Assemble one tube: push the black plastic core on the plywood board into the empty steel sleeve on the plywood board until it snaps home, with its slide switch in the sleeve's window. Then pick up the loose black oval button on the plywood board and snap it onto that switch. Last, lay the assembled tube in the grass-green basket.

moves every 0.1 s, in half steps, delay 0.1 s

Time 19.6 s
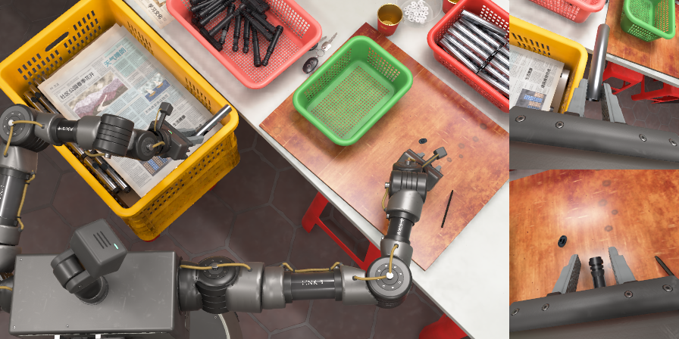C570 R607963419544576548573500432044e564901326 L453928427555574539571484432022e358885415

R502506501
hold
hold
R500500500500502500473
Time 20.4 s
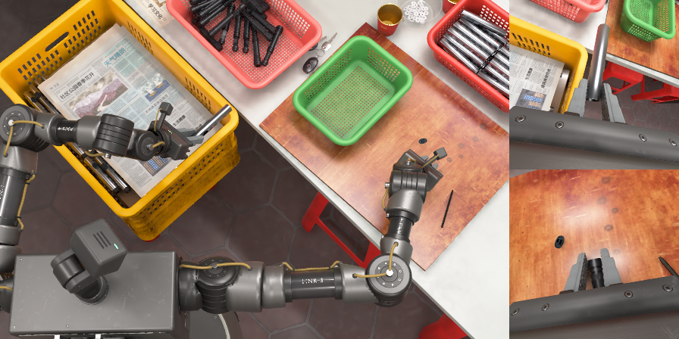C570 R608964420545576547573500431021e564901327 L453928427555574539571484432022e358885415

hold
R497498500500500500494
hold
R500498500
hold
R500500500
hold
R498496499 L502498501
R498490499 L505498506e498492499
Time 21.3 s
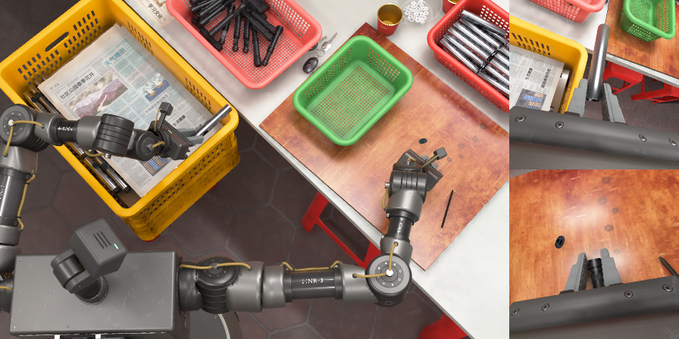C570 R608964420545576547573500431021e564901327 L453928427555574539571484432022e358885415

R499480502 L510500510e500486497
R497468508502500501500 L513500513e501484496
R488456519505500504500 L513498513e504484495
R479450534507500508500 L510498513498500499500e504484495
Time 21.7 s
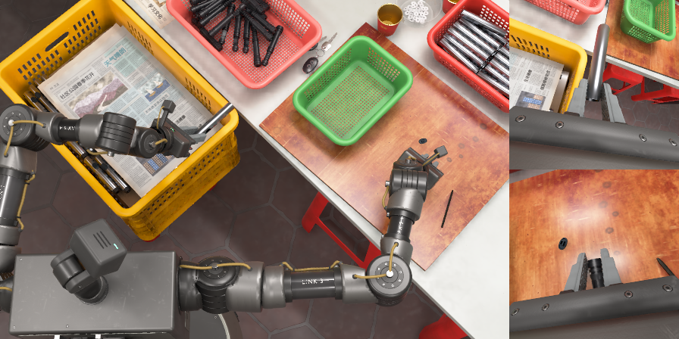C570 R607960421544576548573501431022e564901327 L455928429555574539571484432022e359882414

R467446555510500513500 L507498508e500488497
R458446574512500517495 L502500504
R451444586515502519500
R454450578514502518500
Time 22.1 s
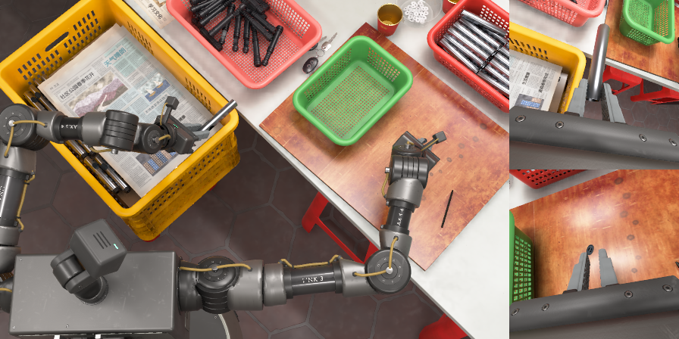C570 R600949432537576554572513432017e564904337 L457928431555574539571483432022e359881414

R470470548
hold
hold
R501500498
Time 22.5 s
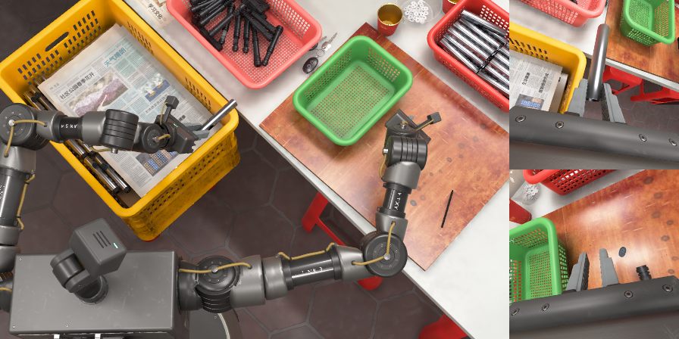C570 R595944441533575557570521432018e563905343 L457928431555574539571483432022e359881414

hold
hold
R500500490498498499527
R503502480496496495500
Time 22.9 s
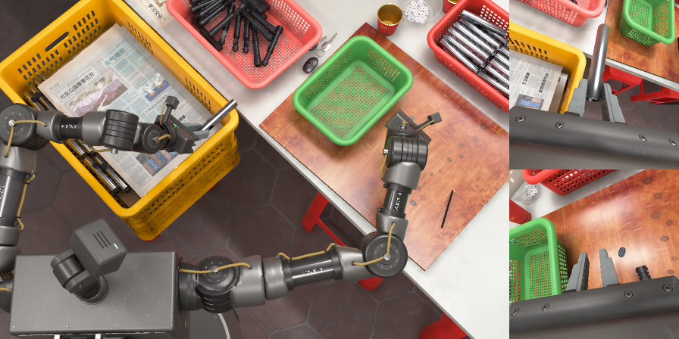C570 R595944441533575557571521432018e563905343 L457928431555574539571483432022e359881414

R508506461493494489500
R512510446491492485500
R516516434488490483500
R517520432488488483500
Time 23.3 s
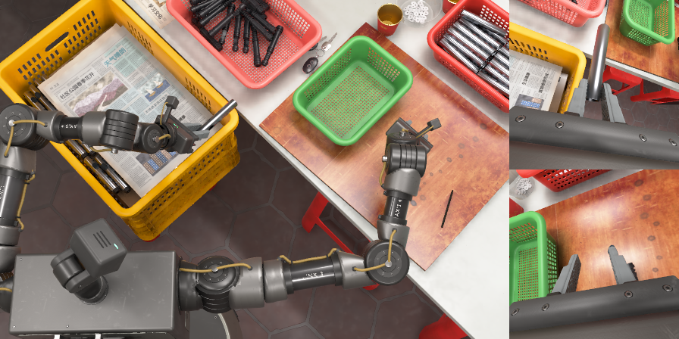C570 R597946432536575555575512435045e564902333 L457928431555574539571483432022e359881414

R516522444490490487500
R511520460493492489500
R505518481
R503514492
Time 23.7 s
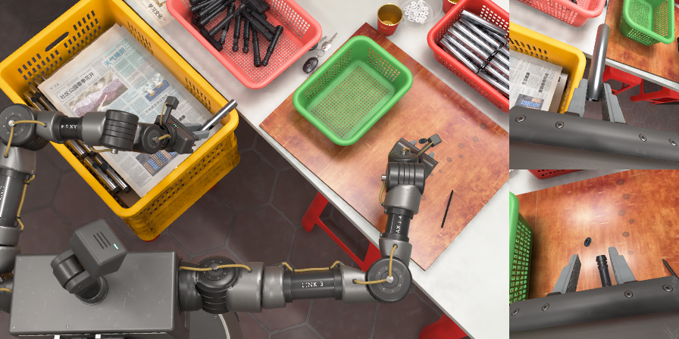C570 R600950422540575552579500439045e564899325 L457928431555574539571483432022e359881414

hold
R500502500
hold
hold
hold
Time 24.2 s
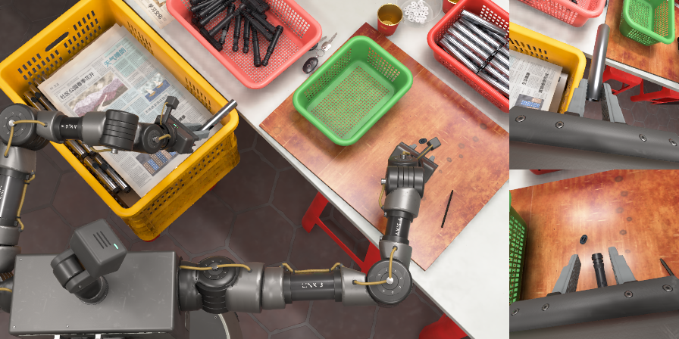C570 R600951422540575552580500439045e564899325 L457928431555574539571483432022e359881414

R502506501
R504512505
R507526508
R507536511
R509540512498498499500
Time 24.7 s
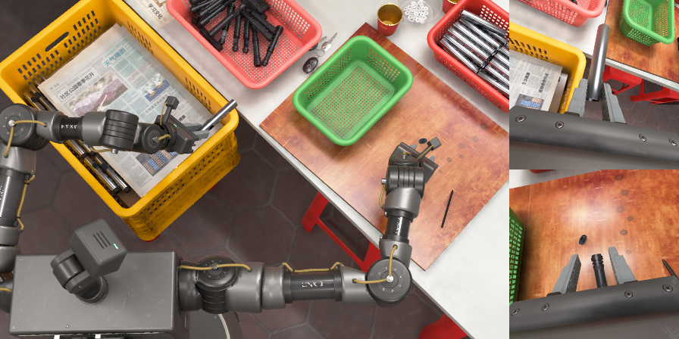C570 R601955423539576552580500439045e564900326 L457928431555574539571483432022e359881414

R509540512
R507532511
R505524506
R504512505
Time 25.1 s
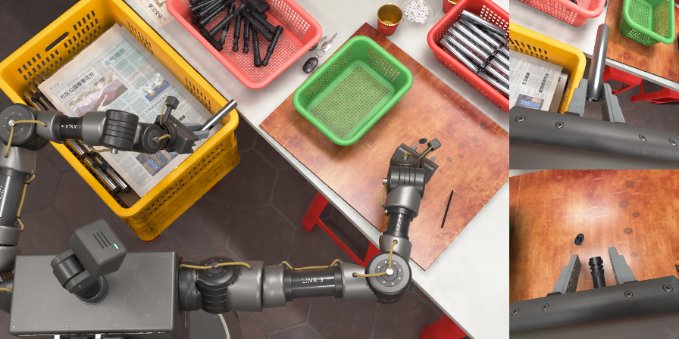C570 R603962425539576552580500440045e564901329 L457928431555574539571483432022e359881414

R502506501
R500502500
hold
hold
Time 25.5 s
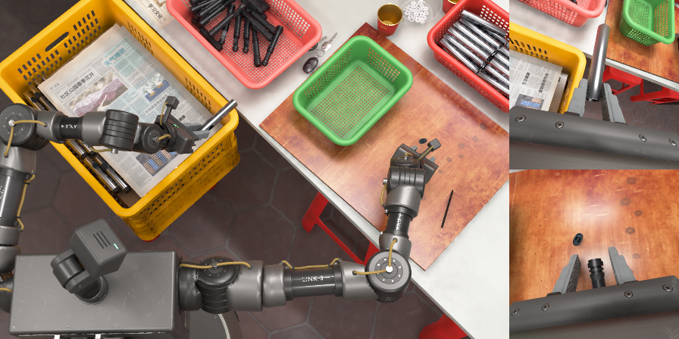C570 R603964426539576552580500440045e564902329 L457928431555574539571483432022e359881414

R500498500500500500460
R500498500500500500460
R500500500500500500460
hold
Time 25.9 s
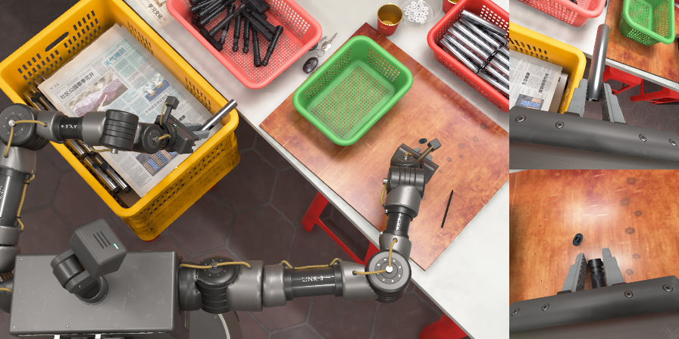C570 R603964426539576552580500440022e564902329 L457928431555574539571483432022e359881414

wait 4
R500494500 L498494499497498498500
R499486502 L497486498494496495500
R498474503502500501500 L492474494489492491500
R491462508 L489464491485490491500
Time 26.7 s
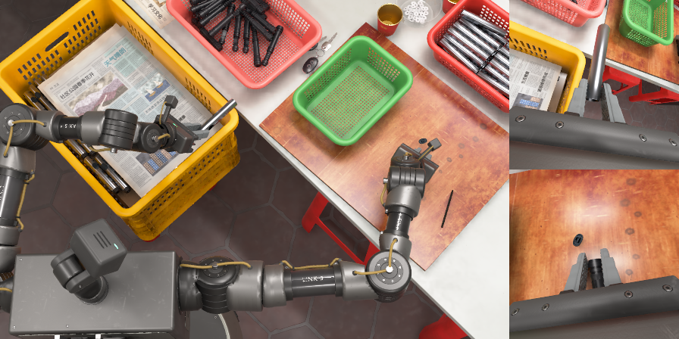C570 R603962426539576552580500440021e564902329 L456926430556574538572479434022e357880414

R481450521502502507500 L486454489480488487500e477476497
R471444538506502512500 L486448489475486483500e469464494
R460440555508500519500 L486450492477486484500
R450438568510500520500 L489456491480488487500
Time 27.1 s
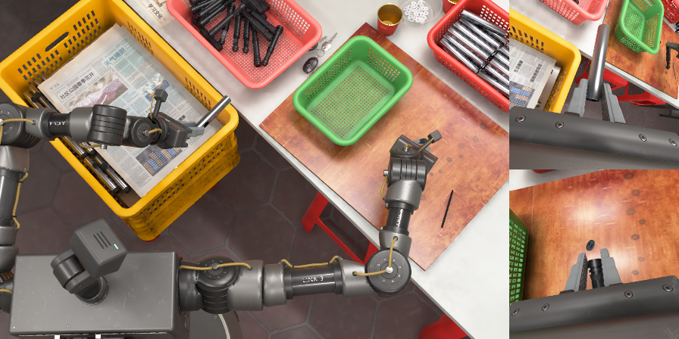C570 R599953431535576554579506440021e564904335 L454917428560573532575463445022e352875413

R442438574510502523500 L492468494486490489500
R440438577510502523500 L494480495491494493500
R438440576510502523500
R432444571510500523500e481490574 Le497498500
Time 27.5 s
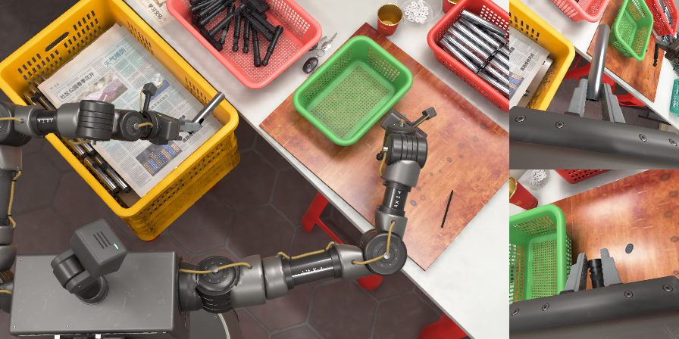C570 R589942444525577559577521440021e562906347 L452912427563572529575454453022e350874413

R422452564510500520500e483480555 Le500498500
R415462553508500516500e485474539
R404474545507500513500e489480527
R396482539506500512500e490480523
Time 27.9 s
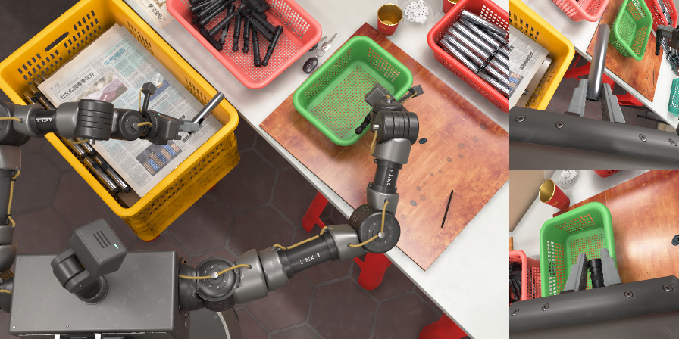C570 R572931458513576564573536442021e558902360 L452911427563572529575454453022e350874413

R391488536506500512500e489484527 L500498500
R391488536505500514500e487484530
R391488536505500514500e484482533
R392486535506500512500e482478536
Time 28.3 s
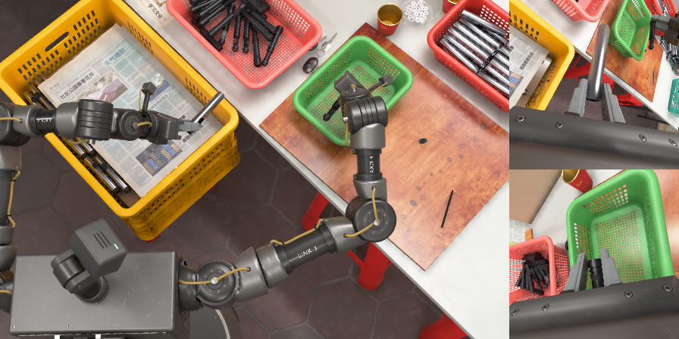C570 R550929465507574567569545443021e556899366 L452911427563572529575454453022e350873413

R392488535506500512500
R392486535506500512500e476484544
R393488536504500511500e472480546
R392486535504500511500
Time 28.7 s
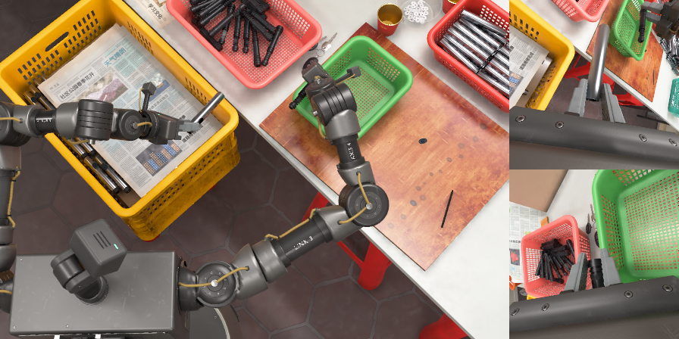C570 R529926473502572569564552444021e551895374 L452911427563572529575454453022e350873413

R392488535506500512500
R392486535506500512500
R397488531504500511500
R404486526504500511500e462484546
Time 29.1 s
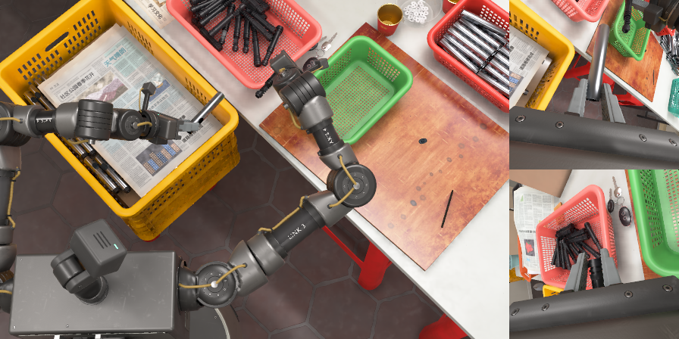C570 R507924480496570572560559446021e543893385 L452911427563572529575454453022e350874413

R421488514504500508500e472478529
R441490505504500505500e481480518
R464494495e487488510
R482496494
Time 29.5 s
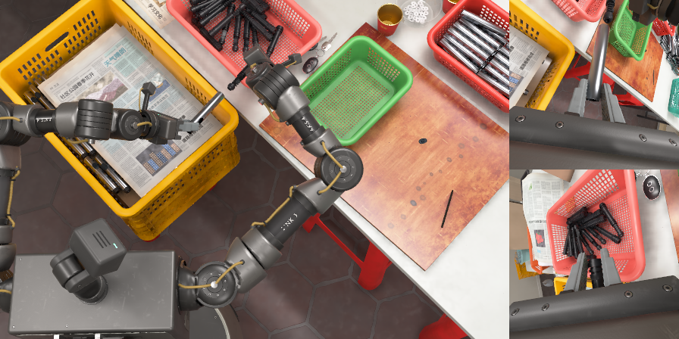C570 R492922482493568573557563447021e538890390 L452911427563572529575454453022e350874413

R494498495
R498500496
hold
hold
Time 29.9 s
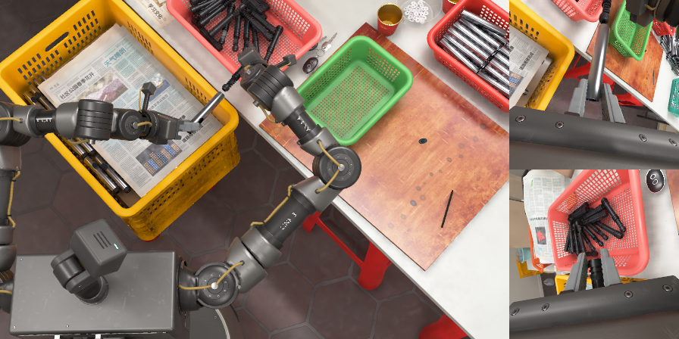C570 R491922481493568573557563447021e538890390 L452911427563572529575454453022e350874413

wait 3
R500498497 L499500502
R501498496502500501500 L500500503
R499498494 L502500504
R498500493 L505500504
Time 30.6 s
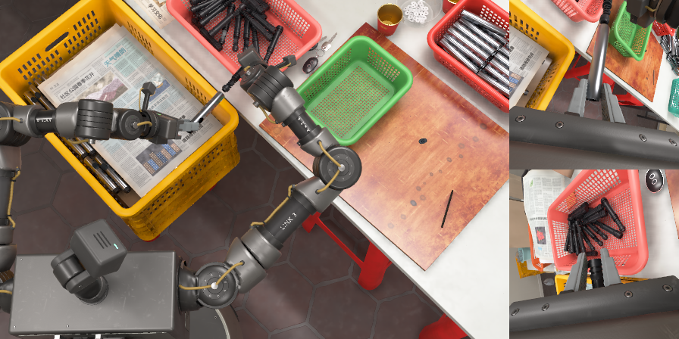C570 R491922481493567574556564448021e539890389 L452911428563572529575454453022e350874413

R495498491 L507500508
R493498489e501486496 L507500511
R490496487e502482494 L509502512
R488496483e502482494 L510502513
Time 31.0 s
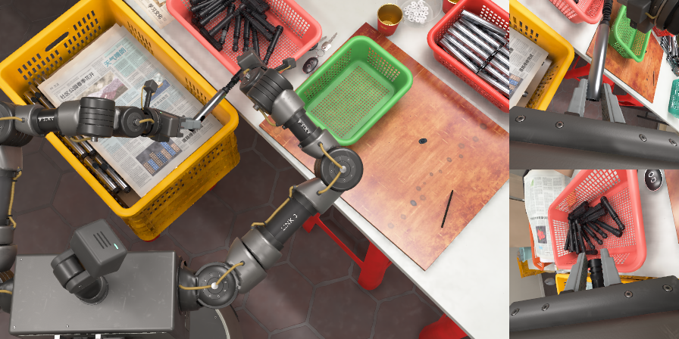C570 R490922479492567574556564448021e539889389 L453912429563572529575454453022e351874413

R485496481e501486496 L512502517
R486496479499500502500e499482494 L514502521
R484494478e499482494 L516502522
R483494476e499482494 L517502524
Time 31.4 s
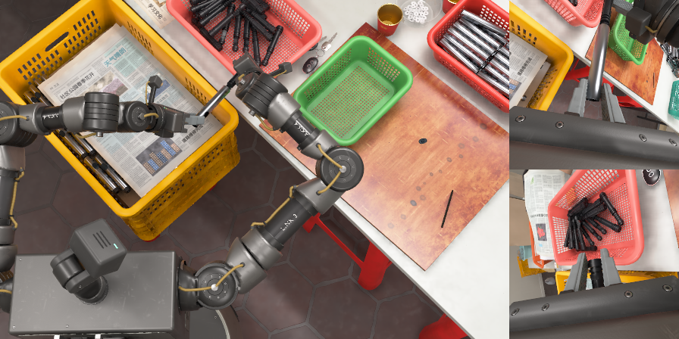C570 R487921475492567574556564447021e539885387 L456912433563572529575454453022e354875413

R481494475e498482496 L517504524500498500500
R483496476e499482494 L516504522
R483496479e495478496 L514502521
R486496482e496480495 L511502519
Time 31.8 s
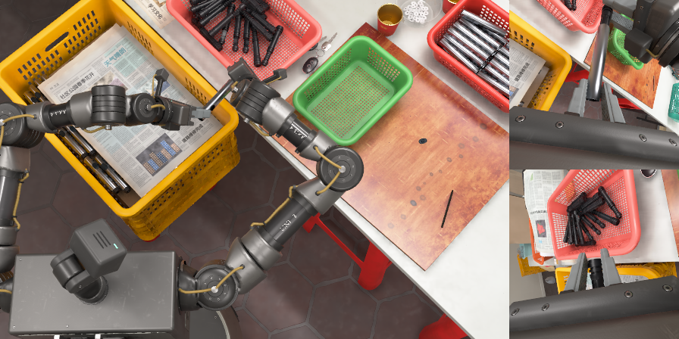C570 R484920470492567574556564447021e539881387 L460913438563572529575453453022e357875413

R488496486e499484494 L509502515
R491498488e498484496 L507502511
R495498491e498484496 L505500509
R496498492e498488496 L505500506
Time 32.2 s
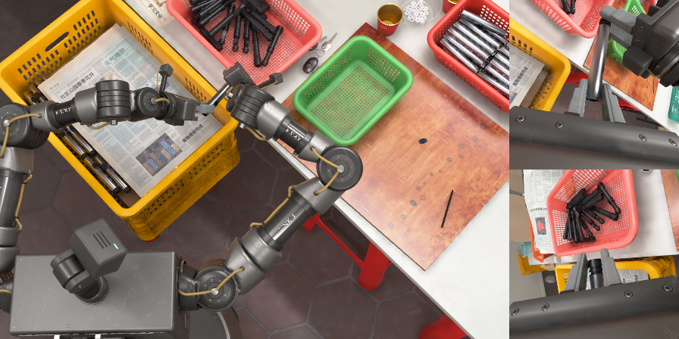C570 R482919468492567574556564447021e538878386 L462914440563572529575453453022e359876413

R495498494e498490496 L504500505
R495498494 L502500507
R492496491 L504498508
R492496491 L505500509
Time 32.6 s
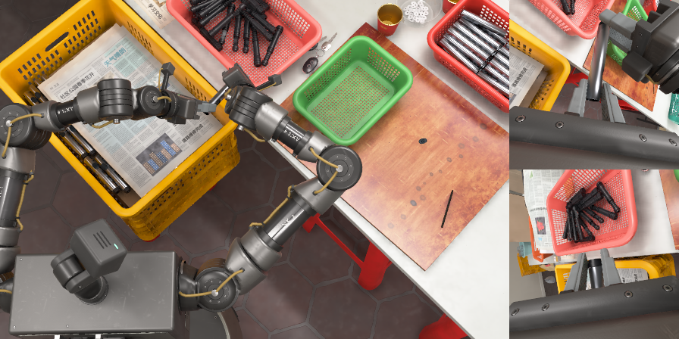C570 R482919467493567574556564447021e538876385 L462914441563573528575454453022e360876412

R490496490
R489496489 L506502512
R487496487 L506502512
L507502513
